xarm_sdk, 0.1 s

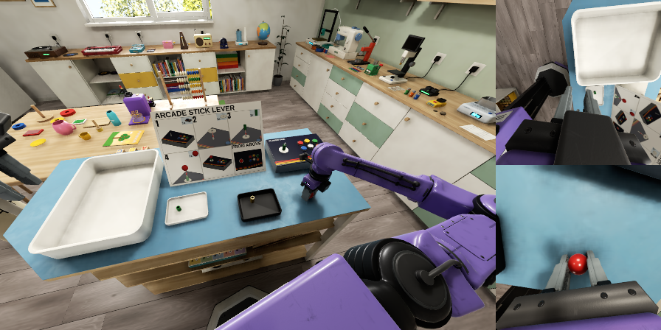R 342 -411 15, 0 0 -100, 16 -99 0, 33. L 470 269 322, 0 0 -100, 88 -48 0, 25. Head -26 47. Camera 122 -35 574, 61 -30 -73, -44 -90 0
right.set_servo_cartesian([341.5, -411.2, 14.8, -179.8, 0.2, 9.0])
right.set_gripper_position(299)
left.set_servo_cartesian([469.9, 268.5, 321.5, -179.9, 0.0, 61.2])
left.set_gripper_position(224)
head.move(-26.0, 47.0)

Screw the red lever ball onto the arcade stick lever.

right.set_servo_cartesian([343.9, -411.2, 55.7, -179.8, 0.2, 10.0])
right.set_gripper_position(3)
left.set_servo_cartesian([469.9, 268.6, 321.5, -179.9, 0.0, 61.2])
head.move(-25.9, 46.9)
